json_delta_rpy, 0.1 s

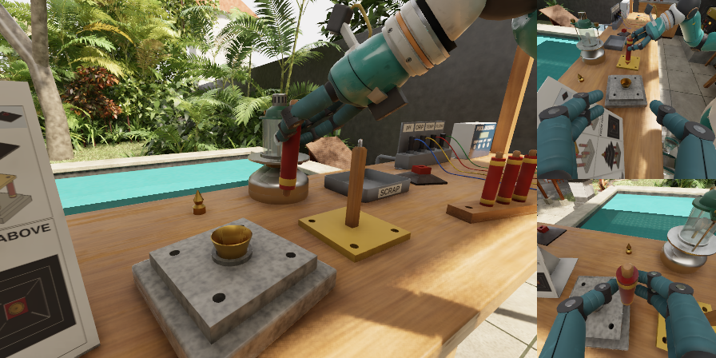R 515 -136 1055, 69 46 -56, 56 -83 1, 16, tips 0 -17 144, 12 16 145, -12 17 146. L 378 174 1140, 36 -76 -53, -91 -42 -1, 63, tips 0 41 145, 12 -40 147, -12 -39 146. Base. Head -14 16. Camera 199 -23 1084, 93 -23 -28, -24 -97 0

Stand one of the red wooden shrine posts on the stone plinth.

{"right": {"position": {"x": -3.7, "y": 24.1, "z": -2.7}, "rotation": {"roll": 0.2, "pitch": -0.1, "yaw": 2.7}, "grip": 0.01}}
